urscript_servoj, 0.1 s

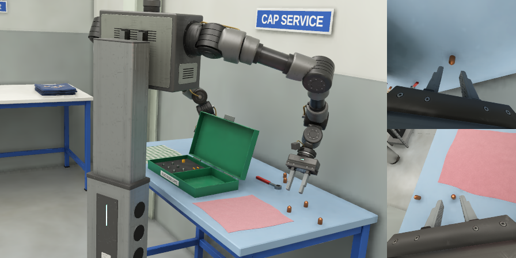R joints 63 66 -116 85 -73 6 110, 202 -565 83, -58 2 -81, 3 100 0, 38. L joints 66 -2 -114 46 -31 17 56, 571 -56 54, 1 -53 -85, 100 1 0, 38. Torso joints 926. Base. Camera -1343 -1088 659, 82 52 -23, 54 -84 5
servoj([1.1049, 1.1588, -2.0162, 1.4787, -1.2677, 0.1032, 1.9162]) # right
rq_move(167) # right
servoj([1.1541, -0.0305, -1.9876, 0.7965, -0.5486, 0.2921, 0.9761]) # left
rq_move(167) # left
set_torso([0.926])
set_base([0.000, 0.000, 0.0000])

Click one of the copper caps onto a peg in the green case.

servoj([1.0971, 1.3132, -1.9815, 1.6712, -1.1419, -0.0286, 1.9539]) # right
servoj([1.1547, -0.0306, -1.9874, 0.7978, -0.5492, 0.2901, 0.9769]) # left
set_base([0.000, 0.000, 0.0002])
